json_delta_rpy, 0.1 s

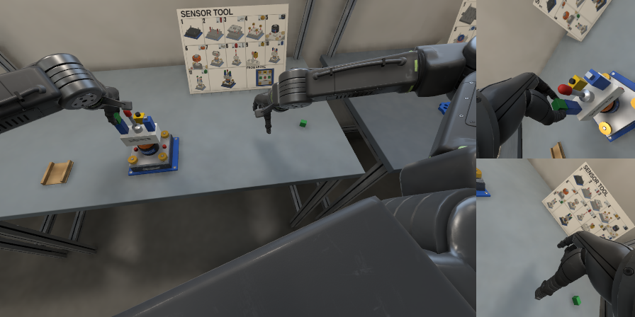R 489 -263 132, 0 0 -100, 100 -1 0, 61, tips 13 -11 103, 13 89 104, 5 37 63, -8 33 56, -18 33 50. L 594 126 196, 7 24 -97, -96 27 0, 10, tips 12 -23 104, 13 -52 105, 5 -38 52, -9 -36 47, -19 -35 43. Base. Head -23 57. Camera 117 -28 583, 50 -21 -84, -39 -92 0

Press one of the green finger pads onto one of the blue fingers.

{"right": {"position": {"x": 0.7, "y": -10.0, "z": 1.5}, "rotation": {"roll": 0.0, "pitch": 0.0, "yaw": 2.3}, "grip": 0.58, "thumb": {"thumb_x": -0.1, "thumb_y": 4.4, "thumb_z": 0.0}, "index": {"index_x": 0.0, "index_y": -4.5, "index_z": 0.0}, "middle": {"middle_x": 0.0, "middle_y": 0.1, "middle_z": -0.9}}, "left": {"position": {"x": -0.2, "y": 0.2, "z": 1.5}, "rotation": {"roll": 0.0, "pitch": -0.1, "yaw": -0.2}, "grip": 0.00, "thumb": {"thumb_x": -1.5, "thumb_y": 6.0, "thumb_z": 1.5}, "index": {"index_x": -1.0, "index_y": -6.0, "index_z": 1.5}}}
